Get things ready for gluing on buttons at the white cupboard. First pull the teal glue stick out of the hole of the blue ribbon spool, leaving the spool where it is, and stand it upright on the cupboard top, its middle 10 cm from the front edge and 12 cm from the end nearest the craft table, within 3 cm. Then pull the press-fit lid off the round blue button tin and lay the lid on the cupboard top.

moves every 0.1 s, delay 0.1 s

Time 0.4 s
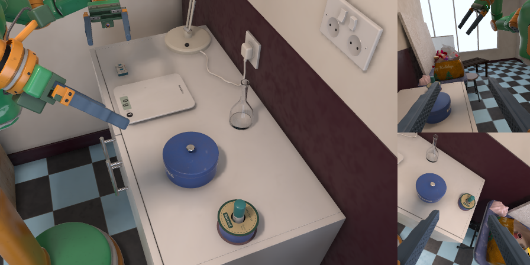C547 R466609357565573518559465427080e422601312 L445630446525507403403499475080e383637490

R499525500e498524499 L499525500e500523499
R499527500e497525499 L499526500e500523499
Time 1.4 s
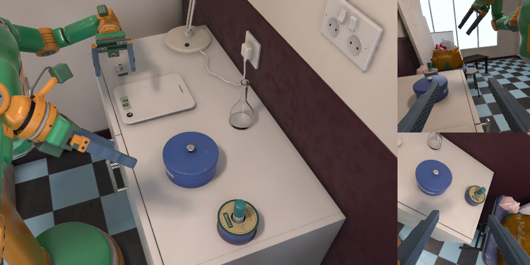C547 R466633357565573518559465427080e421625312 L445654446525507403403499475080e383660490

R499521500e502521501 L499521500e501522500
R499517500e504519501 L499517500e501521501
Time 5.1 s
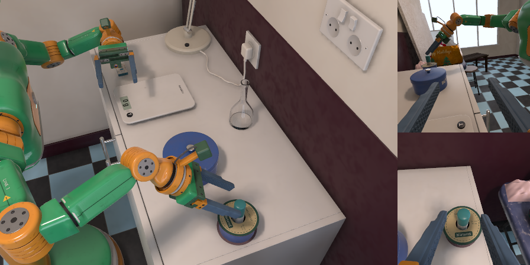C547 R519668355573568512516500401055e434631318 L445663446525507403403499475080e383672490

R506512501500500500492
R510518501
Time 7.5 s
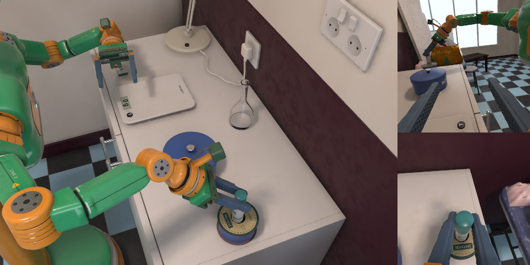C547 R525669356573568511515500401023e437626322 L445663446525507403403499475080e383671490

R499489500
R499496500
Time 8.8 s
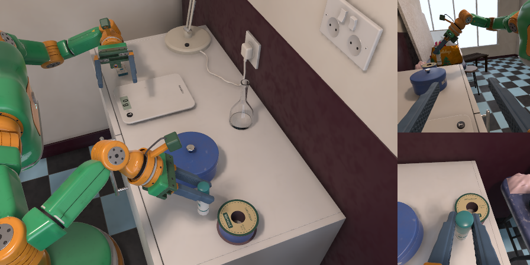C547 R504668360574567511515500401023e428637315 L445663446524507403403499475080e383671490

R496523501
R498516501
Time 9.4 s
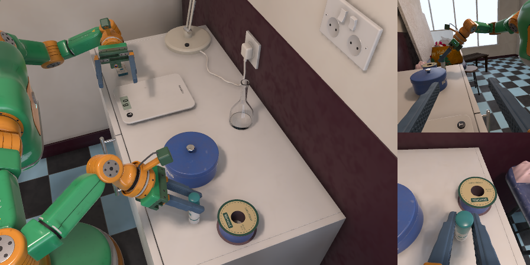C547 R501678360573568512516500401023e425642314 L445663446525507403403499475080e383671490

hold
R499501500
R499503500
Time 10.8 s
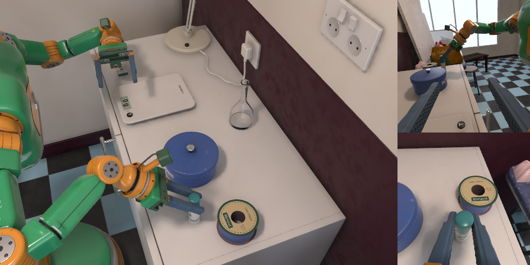C547 R501679360573567512516500401024e425642314 L445663446525507403403499475080e383671490

R499499500
hold
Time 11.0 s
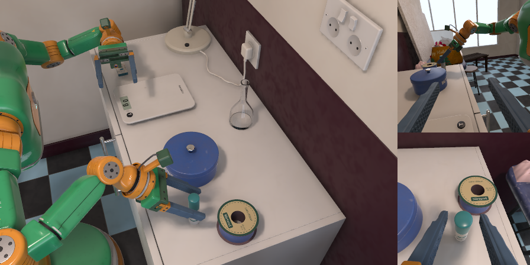C547 R501679360573568512516500401051e425642314 L445663446525507403403499475080e383671490

hold
hold
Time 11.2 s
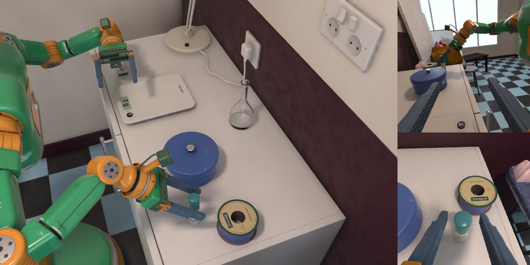C547 R501679360573568512516500401051e425642314 L445663446525507403403499475080e383671490

hold
hold
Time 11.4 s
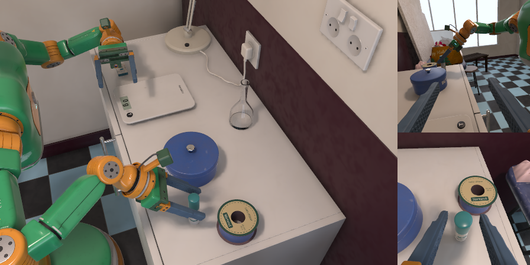C547 R501679360573568512516500401051e425642314 L445663446525507403403499475080e383671490

hold
R498491500
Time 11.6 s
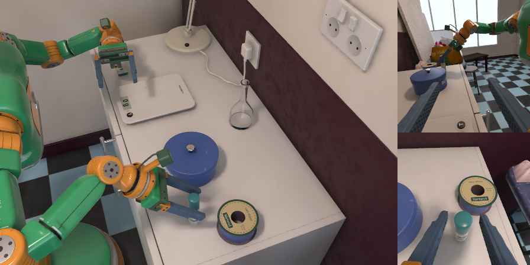C547 R501679360573568512516500401051e425642314 L445663446525507403403499475080e383671490

R497481501
R495468503500499500500
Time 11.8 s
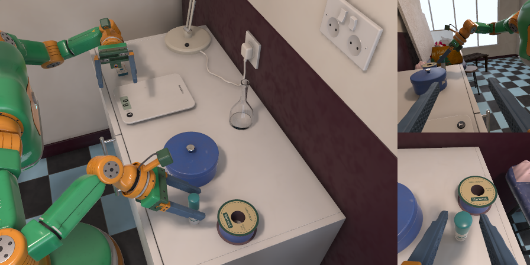C547 R501678360573568512516500401051e425642314 L445663446525507403403499475080e383671490

R493462508500497500500
R491474524500495500500
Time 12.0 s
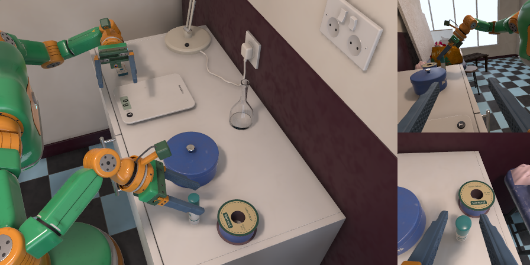C547 R500672361573568512516500401051e426640314 L445663446525507403403499475080e383671490

R490492542500494499500
R490506551500493499500
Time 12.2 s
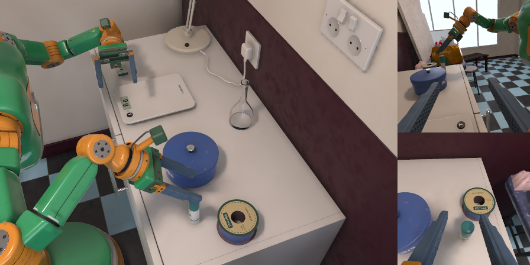C547 R499665364572568514519500402051e428636315 L445663445525507403403499475080e383671490

R489511553500492500500e526463526
R489512551500492501500
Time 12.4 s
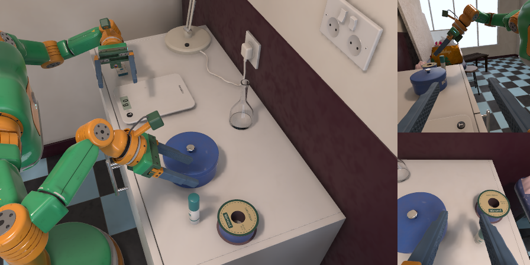C547 R496666375572567517524499403051e432627318 L445663445525507403403499475080e383671490

R489512548501492500500
R491509537501494500500
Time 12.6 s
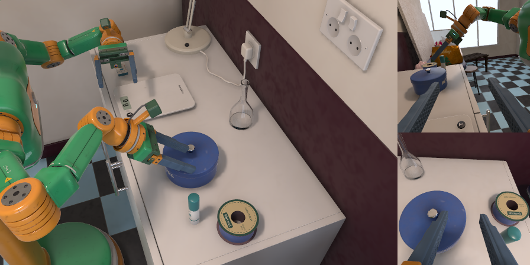C547 R494669385571568520529499404051e438620325 L445663446525507403403499475080e383671490

R493506525501495500500
R496503513
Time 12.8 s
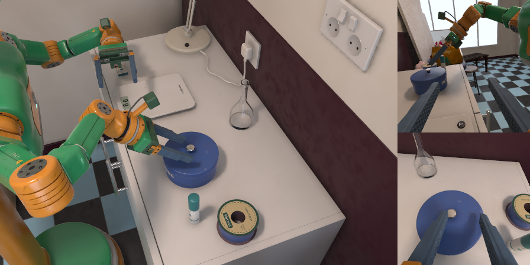C547 R492671394570568523533499406051e442616331 L445663446525507403403499475080e383671490

hold
hold
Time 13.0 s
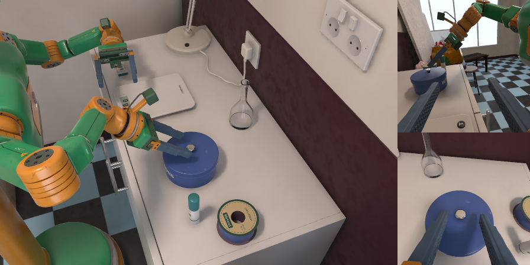C547 R491671397569567525535499406051e443615333 L445663446525507403403499475080e383671490

hold
hold
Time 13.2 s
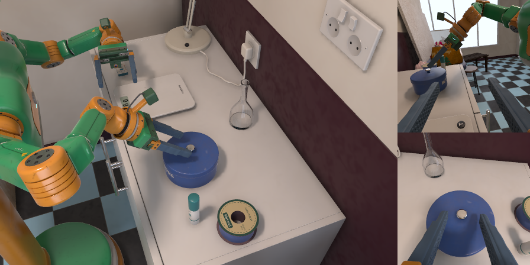C547 R491671397569567526535500406051e443615333 L445663446525507403403499475080e383671490

hold
R500500498
hold
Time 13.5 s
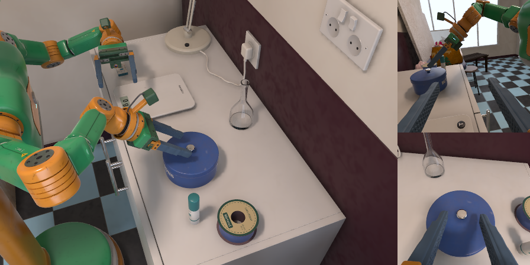C547 R491671397569567526535500406051e443615333 L445663446525507403403499475080e383671490

hold
hold
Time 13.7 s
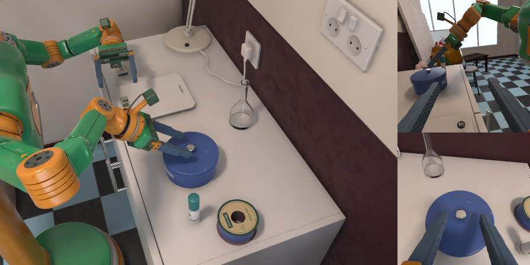C547 R492671397569567526535500406051e443616333 L445663446525507403403499475080e383671490

R503506503500500500494
R508512505500500500488
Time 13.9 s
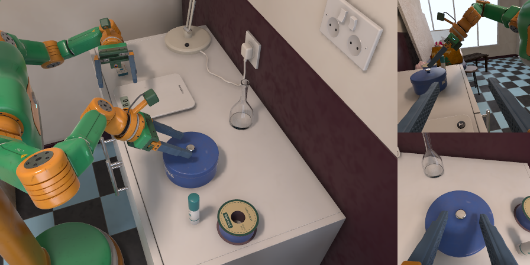C547 R492671397569567526535500406051e443616333 L445663446525507403403499475080e383671490

R510513506
R509511506500500500492
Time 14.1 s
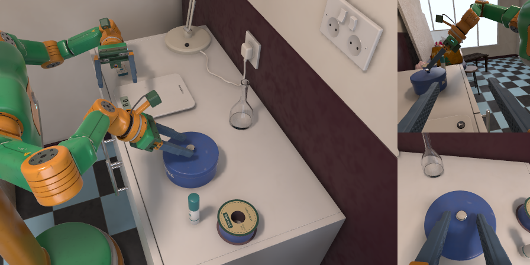C547 R493674398569568526535500406039e445616335 L445663446525507403403499475080e383671490

R505508504
R502504502
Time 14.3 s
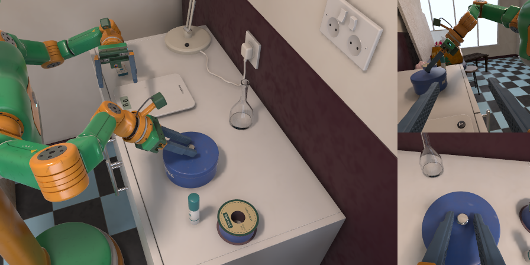C547 R495677399569568526535500406031e447617337 L445663446525507403403499475080e383671490

hold
hold
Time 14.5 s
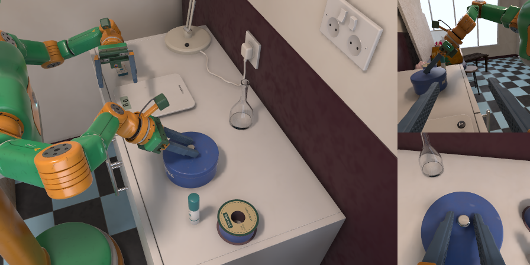C547 R496678400569568526535500406031e447617338 L445663446525507403403499475080e383671490

R499500499500500500468
hold
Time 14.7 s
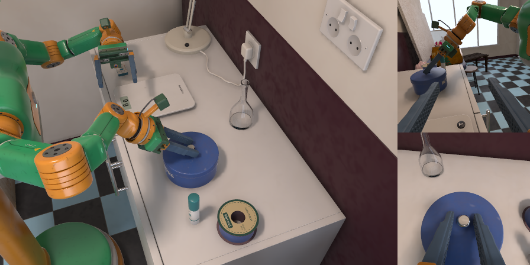C547 R496678400569568526535500406031e447617338 L445663446525507403403499475080e383671490

hold
hold
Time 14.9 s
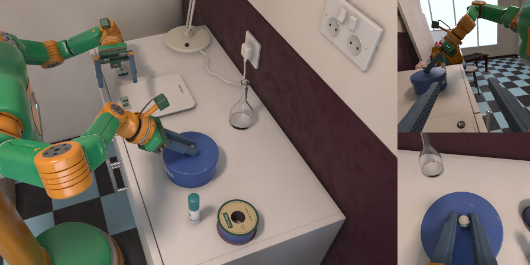C547 R496678400569568526535500406019e447617338 L445663446525507403403499475080e383671490

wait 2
R499492500
R499484500
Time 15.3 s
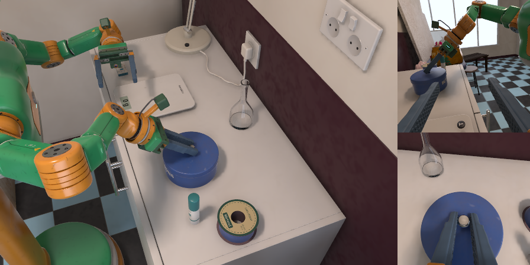C547 R496678400569568526535500406019e447617338 L445663446525507403403499475080e383671490

R498480499
R498482499
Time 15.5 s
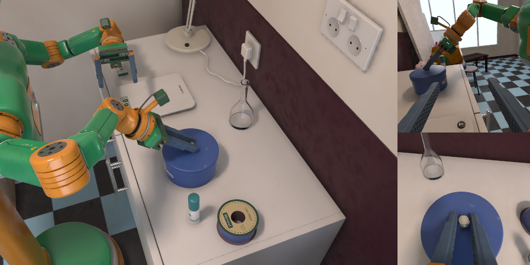C547 R496674400569568526535500406019e446615337 L445663446524507403403499475080e383671490

R499489500
hold
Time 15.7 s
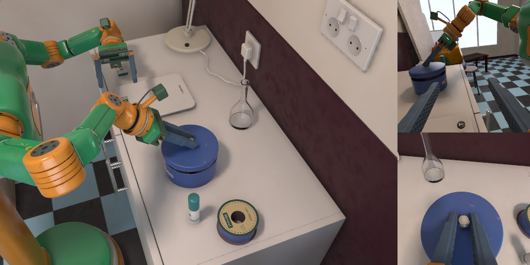C547 R496670400569568526535500406019e445614336 L445663446524507403403499475080e383671490

hold
hold
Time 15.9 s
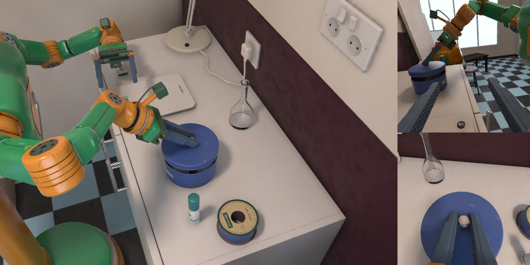C547 R496670400569568526535500406019e445613337 L445663446525507403403499475080e383671490

R506499497
R516499495
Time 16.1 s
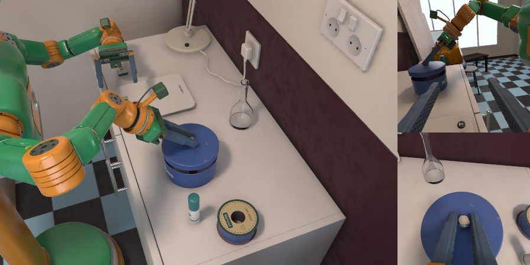C547 R496670400569568526535500406019e445613337 L445663446525507403403499475080e383671490

R529499492
R539499490501500499500
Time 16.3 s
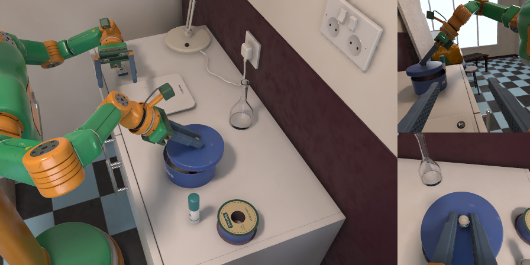C547 R501670399569568526535500406019e445614336 L445663446525507403403499475080e383671490

R546498488
R550498487
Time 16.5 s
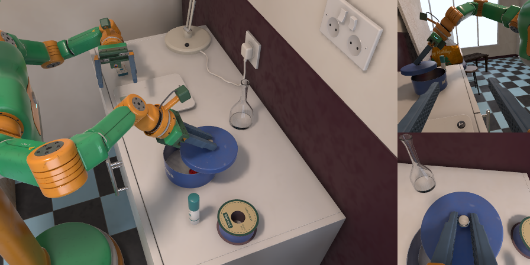C547 R510670397568568526535500406019e446615337 L445663446525507403403499475080e383671490

R551498487
R549501488
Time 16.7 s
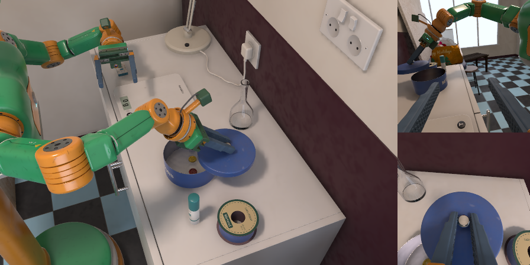C547 R521670394568568526535500406019e448616339 L445663446525507403403499475080e383671490

R539514491
R528528493501500498500
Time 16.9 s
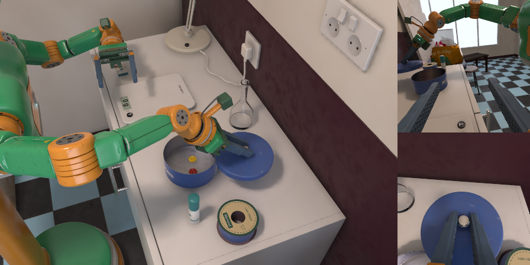C547 R531672392568568526535500406019e450617343 L445663446525507403403499475080e383671490

R515532496e511514516
R506528498e507504517
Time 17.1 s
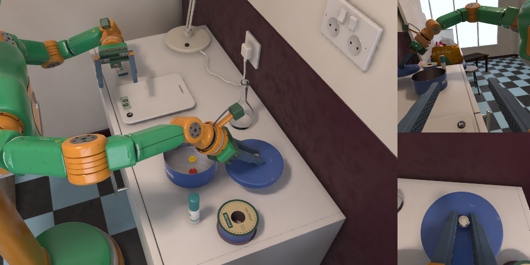C547 R536679390569568526535500406019e453621346 L446663446525507403403499475080e383671490

R501520499e505500516
R499514499e503500512
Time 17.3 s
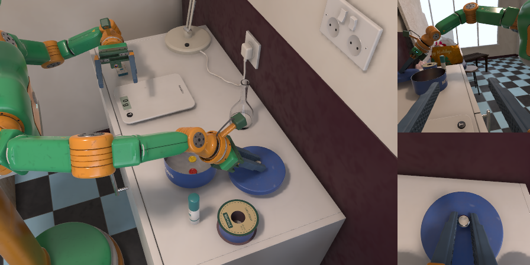C547 R537684390569567526535500407019e455622350 L446663446525507403403499475080e383671490

R498507500
hold
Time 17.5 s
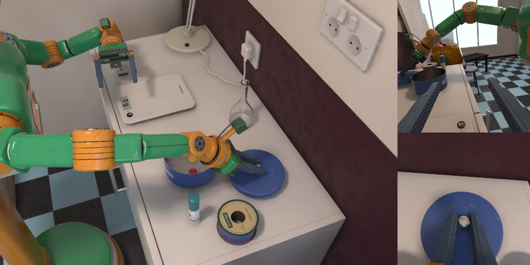C547 R537687390569567526536500407019e455622352 L445663446525507403403499475080e383671490

hold
hold
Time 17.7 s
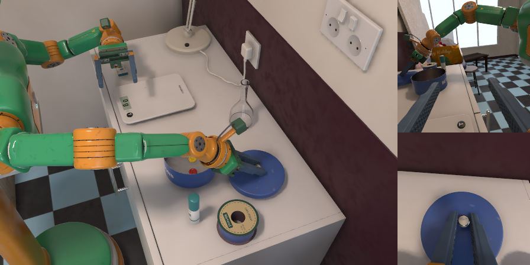C547 R537687390569568526536500407019e455622353 L445663446525507403403499475080e383671490

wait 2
R497500500
hold
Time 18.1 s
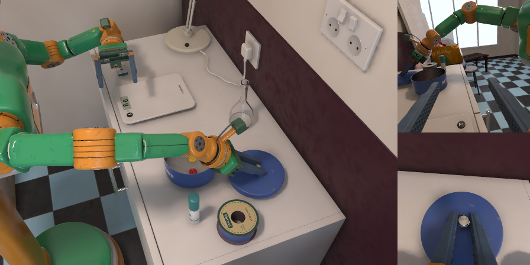C547 R537687390569568526535500407019e455622353 L445663446525507403403499475080e383671490

R497499500
hold
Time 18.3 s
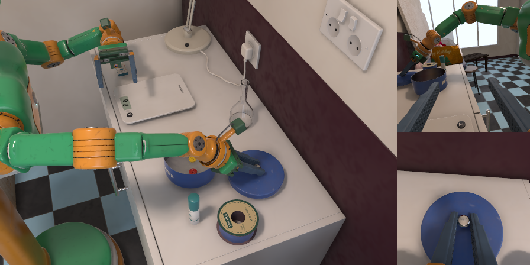C547 R536687390569568526536500407019e455622353 L445663446525507403403499475080e383671490

hold
R498500500
R498502500
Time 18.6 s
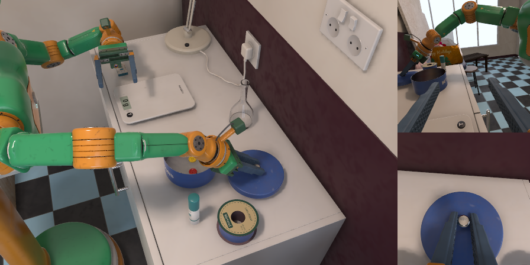C547 R536687390569568526536500407019e455622353 L445663446525507403403499475080e383671490

R498503500
R498504499
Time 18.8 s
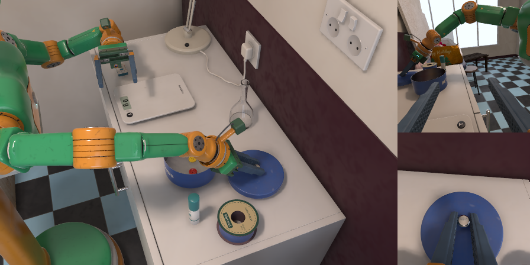C547 R536688390569568526535500407019e455622353 L445663446525507403403499475080e383671490

R498504499
hold
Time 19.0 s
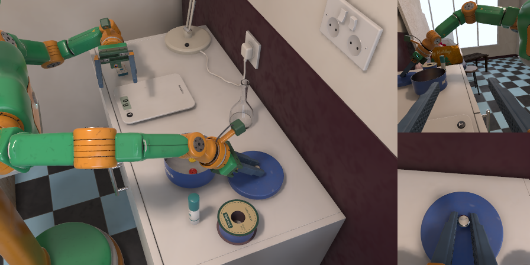C547 R536689390569568526536500407019e455622353 L445663446525507403403499475080e383671490

R497501500
hold
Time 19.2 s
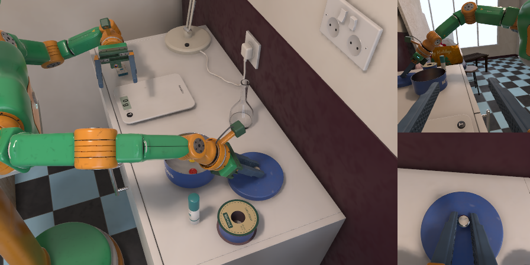C547 R536689390569568526536500407019e455622353 L445663446525507403403499475080e383671490

hold
hold
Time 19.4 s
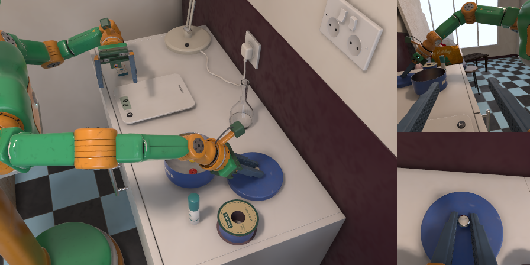C547 R536689390569568526536500407019e455622353 L445663446525507403403499475080e383671490

R498500499
R497502499500501499500
R496504499
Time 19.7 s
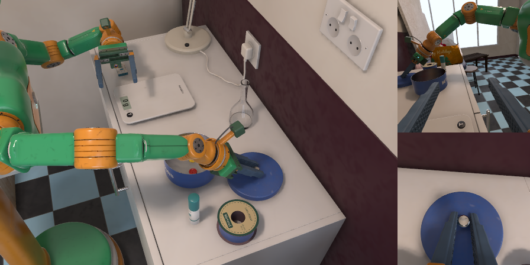C547 R536689390569568526536500407019e455622353 L445663446525507403403499475080e383671490

R495504499e501499504
R495505498e501499504
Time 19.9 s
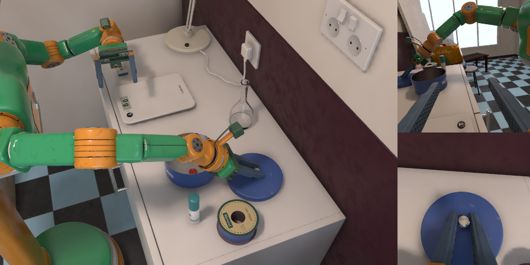C547 R536690390569567526535500406019e455622353 L445663446525507403403499475080e383671490

R499500500e501502501
Re501503501
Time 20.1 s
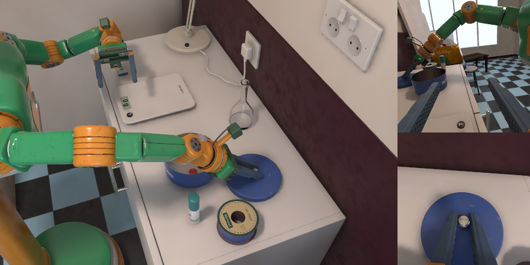C547 R535690390570567526535500406019e455622353 L445663446525507403403499475080e383671490

hold
hold
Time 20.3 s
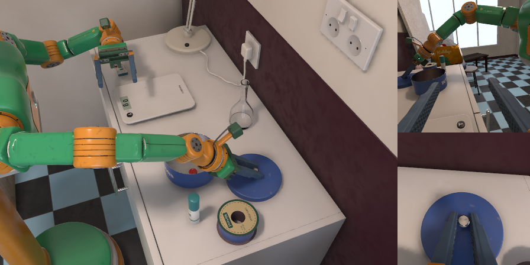C547 R536690390569567526535500406019e455622353 L445663446525507403403499475080e383671490

hold
hold
R498500500500500500527
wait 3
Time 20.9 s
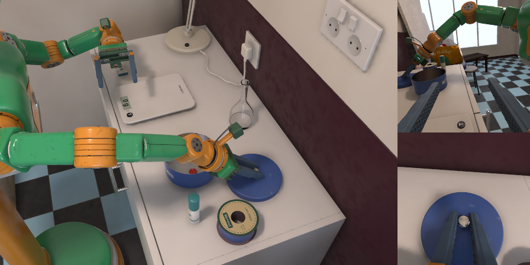C547 R536690390569567526535500406019e455622353 L445663446525507403403499475080e383671490

hold
hold
